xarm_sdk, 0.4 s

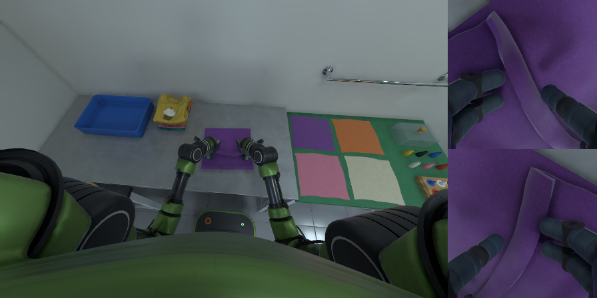R 483 -55 37, 25 18 -95, -77 -56 -31, 32, tips 0 -25 145, 12 24 147, -12 24 147. L 472 89 37, 26 -17 -95, 79 -53 31, 32, tips 0 25 145, 12 -24 146, -12 -24 147. Base. Head 5 62. Camera 96 6 784, 47 4 -88, 9 -100 0
right.set_servo_cartesian([482.9, -54.6, 36.7, -162.1, 0.0, -53.9])
right.set_gripper_position(218)
right.move_thumb(0.0, -25.3, 145.4)
right.move_index(11.5, 24.2, 146.9)
right.move_middle(-11.5, 24.0, 146.5)
left.set_servo_cartesian([471.9, 89.0, 37.0, 162.2, -0.3, 56.1])
left.set_gripper_position(217)
left.move_thumb(0.0, 25.5, 145.5)
left.move_index(11.5, -23.8, 146.3)
left.move_middle(-11.5, -24.0, 146.5)
base.move(0.0, 0.0, 0.0)
head.move(5.1, 62.0)

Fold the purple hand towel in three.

right.set_servo_cartesian([509.7, -52.5, 37.1, -162.0, 0.0, -54.0])
right.move_thumb(0.0, -25.1, 145.3)
right.move_index(11.5, 24.1, 146.9)
right.move_middle(-11.5, 24.0, 147.0)
left.set_servo_cartesian([498.2, 90.3, 37.4, 162.2, -0.3, 56.1])
left.set_gripper_position(218)
left.move_thumb(0.0, 25.3, 144.9)
left.move_index(11.5, -24.2, 146.1)
left.move_middle(-11.5, -24.0, 146.4)
base.move(0.0, -0.2, 0.0)
